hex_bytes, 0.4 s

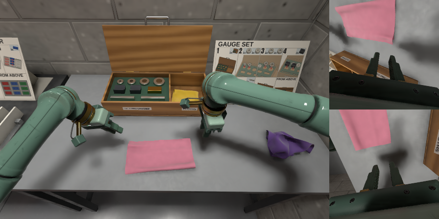R 145 484 308, 0 100 0, -8 0 100, 26. L -176 485 310, 48 87 14, -87 44 22, 24. Base. Head 0 50. Camera 602, 0 77 64, 100 0 0

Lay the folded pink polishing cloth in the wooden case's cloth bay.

8B974C8377D785899F99E7BD7A28857548646C399F800800800800800
